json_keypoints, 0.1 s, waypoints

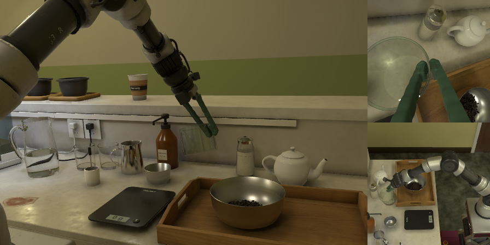R 741 -160 182, 36 -37 -86, -7 -93 37, 3. Camera -224 -470 429, 90 37 -21, 37 -93 -5
{"arm": {"points": [698.1, -116.1, 285.4, 741.9, -149.6, 178.2, 740.2, -171.0, 186.7]}}

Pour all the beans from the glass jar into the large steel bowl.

{"arm": {"points": [698.6, -128.2, 271.1, 748.6, -156.4, 165.2, 746.3, -175.5, 171.1]}}
